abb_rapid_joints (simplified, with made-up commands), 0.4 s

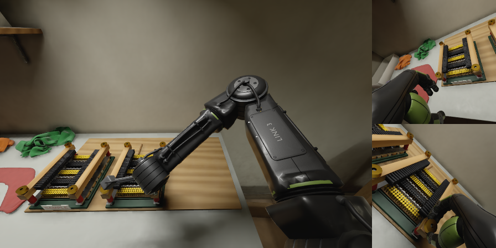R joints 111 26 -119 126 60 -81 123, 422 -99 123, 0 0 -100, 95 -31 0, 20, tips 10 28 123, 24 62 124, 7 64 125, -9 40 57, -21 40 52. L joints 108 71 -90 118 75 -76 48, 468 297 260, 1 -1 -100, -100 0 -1, 40, tips 15 -19 124, 24 -74 125, 6 -74 125, -10 -40 66, -21 -40 59. Torso joints 446. Base. Camera 100 -44 586, 73 -42 -54, -50 -87 0
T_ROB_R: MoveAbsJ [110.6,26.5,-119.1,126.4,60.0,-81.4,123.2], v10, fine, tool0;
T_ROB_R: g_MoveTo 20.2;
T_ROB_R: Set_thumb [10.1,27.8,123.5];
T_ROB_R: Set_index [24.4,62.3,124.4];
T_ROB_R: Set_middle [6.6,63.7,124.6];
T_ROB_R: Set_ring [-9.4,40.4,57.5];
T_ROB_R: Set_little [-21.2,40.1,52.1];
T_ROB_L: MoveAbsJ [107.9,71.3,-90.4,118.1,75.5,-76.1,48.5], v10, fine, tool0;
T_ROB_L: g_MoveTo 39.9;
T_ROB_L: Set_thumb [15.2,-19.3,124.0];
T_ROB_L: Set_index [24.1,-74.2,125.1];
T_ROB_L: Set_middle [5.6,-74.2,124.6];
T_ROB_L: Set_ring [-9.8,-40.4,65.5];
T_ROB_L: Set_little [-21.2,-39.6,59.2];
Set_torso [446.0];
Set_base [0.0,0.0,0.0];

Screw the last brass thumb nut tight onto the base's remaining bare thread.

T_ROB_R: MoveAbsJ [109.6,21.6,-117.0,122.3,67.9,-89.3,135.3], v50, fine, tool0;
T_ROB_R: g_MoveTo 5.2;
T_ROB_R: Set_thumb [23.1,44.9,118.1];
T_ROB_R: Set_index [22.0,55.1,122.4];
T_ROB_R: Set_middle [5.8,53.2,120.6];
T_ROB_R: Set_ring [-10.4,42.4,56.0];
T_ROB_R: Set_little [-21.3,41.3,51.0];
T_ROB_L: MoveAbsJ [107.9,71.3,-90.4,118.3,75.5,-76.2,48.7], v10, fine, tool0;
T_ROB_L: g_MoveTo 39.8;
T_ROB_L: Set_thumb [15.1,-19.5,124.0];
T_ROB_L: Set_index [24.1,-74.1,125.1];
T_ROB_L: Set_middle [5.6,-74.3,124.6];
T_ROB_L: Set_ring [-9.9,-40.4,65.7];
T_ROB_L: Set_little [-20.9,-39.6,59.2];
Set_base [0.2,0.0,0.0];
